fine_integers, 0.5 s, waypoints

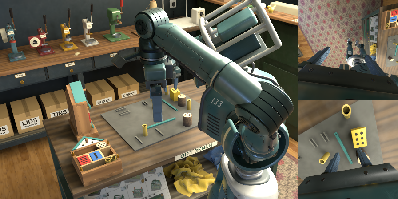R 179 -720 103, 1 2 -100, -96 -28 -2, 54. L 327 228 535, 0 0 -100, 0 -100 0, 110. Base. Camera 370 937 935, -3 -88 -48, -100 7 -5
17944,-71957,10326,-24887,18754,9,5386,32724,22820,53537,31405,-1,1,11000,0,0,0

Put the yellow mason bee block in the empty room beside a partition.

14792,-75956,10255,-24841,18941,-54,5386,32721,22805,53543,31409,-10,-4,11000,-12,-5,0
